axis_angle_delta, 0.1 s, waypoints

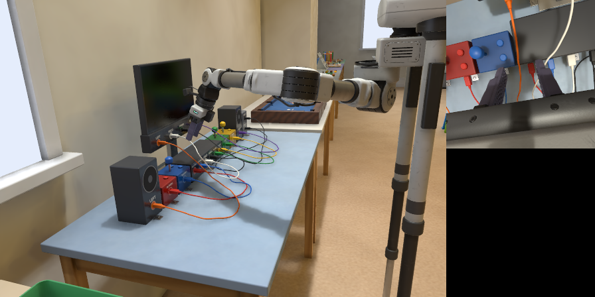R 846 109 187, 43 0 -90, 0 -100 0, 45. Base. Camera 308 1210 500, 34 -89 -29, -94 -34 -6

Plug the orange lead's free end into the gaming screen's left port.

position: -2.8 0.0 0.4; rotation: 0.44 0.76 -0.47 0.3
base: 0.0 0.0 0.0
